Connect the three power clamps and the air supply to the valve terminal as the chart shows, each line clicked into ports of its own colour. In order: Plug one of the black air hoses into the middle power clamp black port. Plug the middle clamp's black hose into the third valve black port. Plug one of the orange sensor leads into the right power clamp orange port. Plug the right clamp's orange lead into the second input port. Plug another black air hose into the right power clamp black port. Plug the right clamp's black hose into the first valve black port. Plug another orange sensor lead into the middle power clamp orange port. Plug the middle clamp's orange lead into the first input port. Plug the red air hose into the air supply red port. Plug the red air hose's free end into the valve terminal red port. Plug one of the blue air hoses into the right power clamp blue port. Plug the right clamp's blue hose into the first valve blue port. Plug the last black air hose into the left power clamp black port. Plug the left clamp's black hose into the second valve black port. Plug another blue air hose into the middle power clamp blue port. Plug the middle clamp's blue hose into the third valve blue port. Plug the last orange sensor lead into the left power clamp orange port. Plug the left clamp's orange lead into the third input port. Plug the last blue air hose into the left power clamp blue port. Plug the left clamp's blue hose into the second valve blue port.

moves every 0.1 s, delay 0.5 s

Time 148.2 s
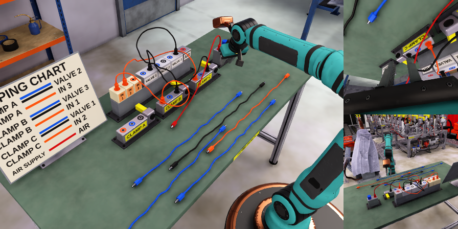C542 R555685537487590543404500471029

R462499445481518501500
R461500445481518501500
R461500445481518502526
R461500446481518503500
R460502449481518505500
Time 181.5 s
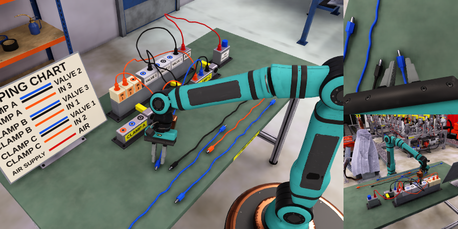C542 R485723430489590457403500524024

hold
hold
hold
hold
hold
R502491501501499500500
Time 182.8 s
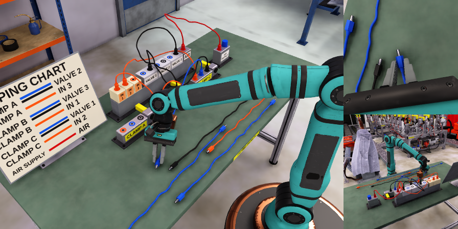C542 R485720431491591460403500523017

R510439528521486499500
R510440528521486499500
R511440529521486500500
R511440529521486501500
R511440530521486502500
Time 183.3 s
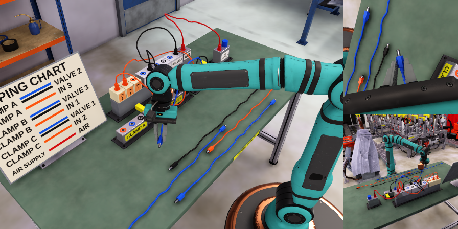C542 R488695441498598480400499507017

R510442530521486503500
R509447533521486504500
R507453537521486505500
R505463544521486506500
R503472550520486506500
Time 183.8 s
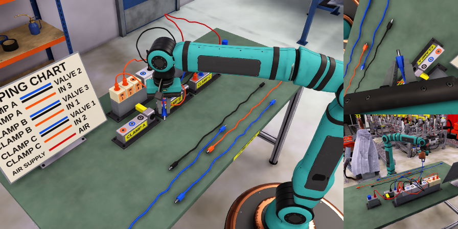C542 R492671452499600509401500487017

R500483556520486507500
R499490560520486508500
R497496563520486509500
R494500564520486510500
R490504562519486511500
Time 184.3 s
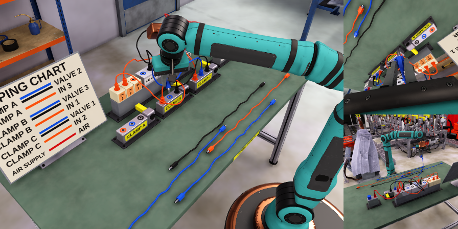C542 R494654468488593535405500468017

R485507560519486512500
R478512557518486513500
R472518554518487513500
R466525551517488514500
R464531548517490514500
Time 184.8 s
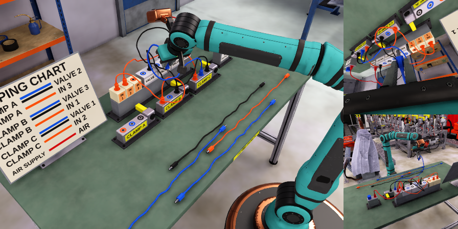C542 R492652493469579554413500450017

R463539545515492513500
R464544542512495511500
R467545536508497508500
R471541531505498506500
R479532523
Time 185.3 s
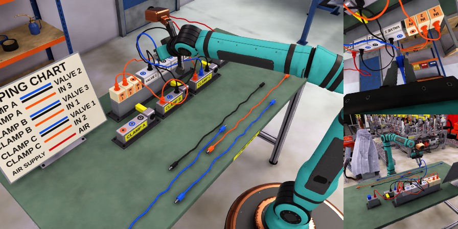C542 R480659515447557563423500436017

R486521516502499502500
R493511508501500501500
hold
hold
hold
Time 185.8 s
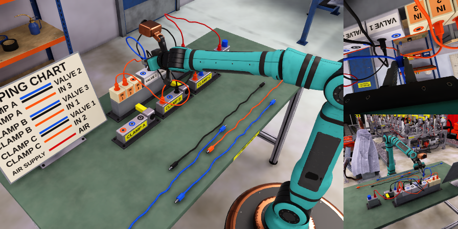C542 R467675530438543566427500432017

hold
R501499500
hold
R501502500
R501509500
R500514500
R500514500
R501511500
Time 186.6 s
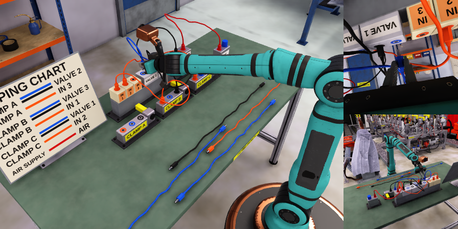C542 R465679532438542567427500432017

R501507500
R501505500
R501503500
hold
hold
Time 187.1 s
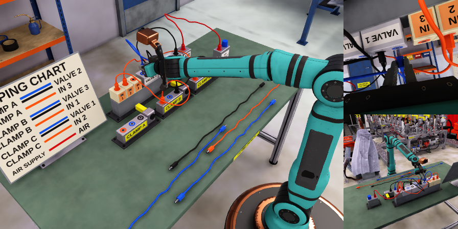C542 R465683532438542567427500432017

hold
R501505500
R501510500
R501513500
R501513500
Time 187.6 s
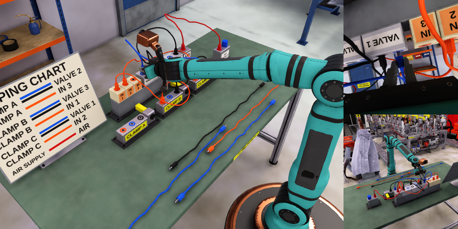C542 R465685532438542567427500432017

R500511500
hold
hold
hold
R501503500
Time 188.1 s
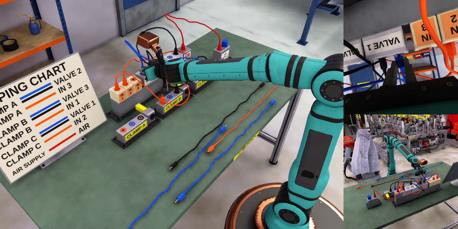C542 R465687532438540567427500432017

R501499500
R501498500
hold
R501498500
hold
hold
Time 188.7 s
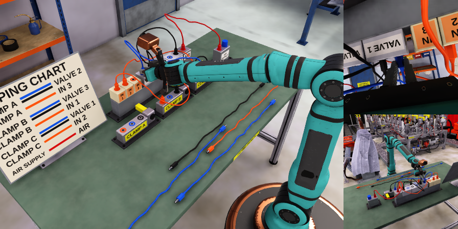C542 R465687532438541567427500432017

R501498500500500500514
R501498500500500500511
hold
hold
R503495498
R506490494
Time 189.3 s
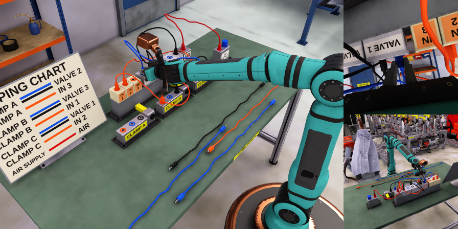C542 R465687532438542566427500432017

R512478488499500500500
R519465480498500499500
R524455475496500497500
R527451471494500494500
R526453470491501492500
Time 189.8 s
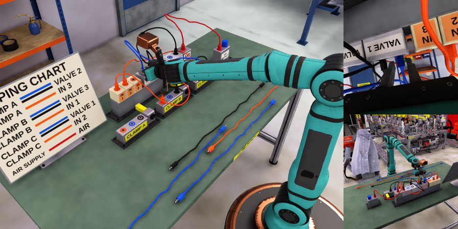C542 R465686532438542566427500432028

R526455467488502489500
R526460463485504487500
R524470460483507486500
R520483458483510486500
R515496458483514487500
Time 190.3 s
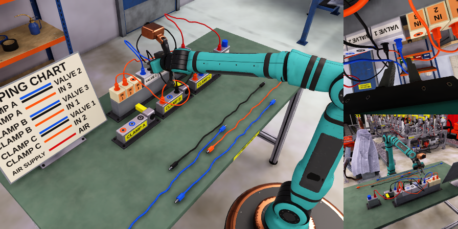C542 R474671523441549564426500432028

R512504458484516489500
R511509458485518490500
R510513458485519491500
R510513457485519492500
R509514457484520493500
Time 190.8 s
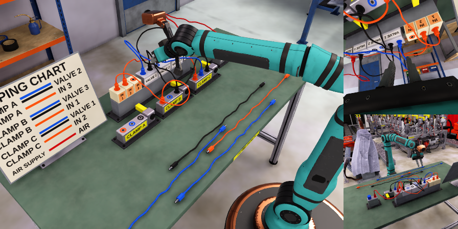C542 R483660507458571556420500440028

R510514457484519494500
R509514458484519494500
R509515459484519495500
R509516459483520496500
R509519460483520497500
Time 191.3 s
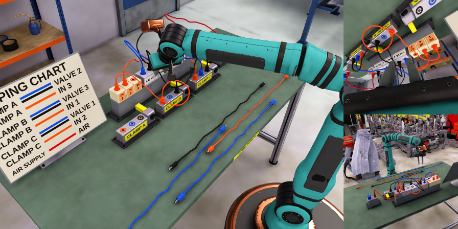C542 R487665490480586547408499462028

R509521461483520498500
R509523463483519499500
R509525464483519500500
R508526465483519501500
R508528465483519502527
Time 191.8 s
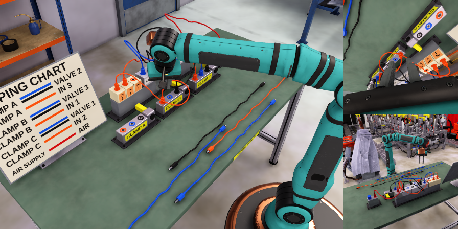C542 R490671473496596529401499488028

R508528466483519502500
R508528466483519503500
R508528466483519504500
R508528466484519505500
R509528465484519506500
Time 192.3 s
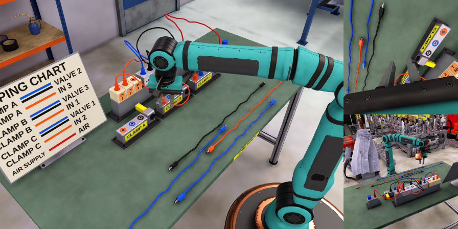C542 R493681458500600506401499514034

R509528465485519507500
R509529465485519508500
R508531466486519509500
R508535469487517509500
R506536473489515508500
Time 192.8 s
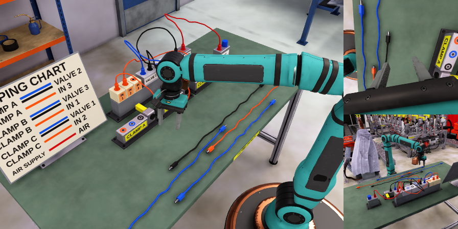C542 R496693444493599484408500539055

R505532481492511506500
R504524488495507504500
R503513494498504502500
hold
R501501499
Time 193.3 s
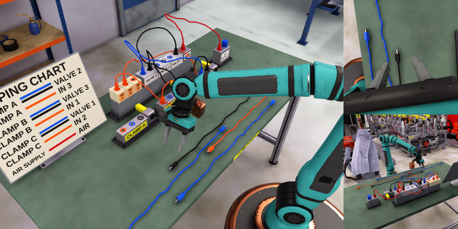C542 R499706431477592469420500561055

hold
hold
R501500500500500500469
R502503501
R502507502
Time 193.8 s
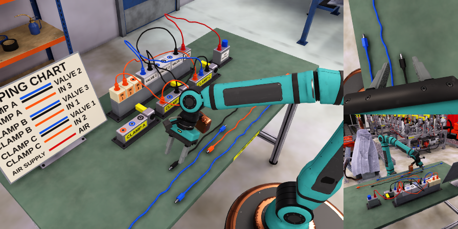C542 R499712428471590467425500566055

R503513502
R503517502
R502519501
R502517501
R501515500
R501513500
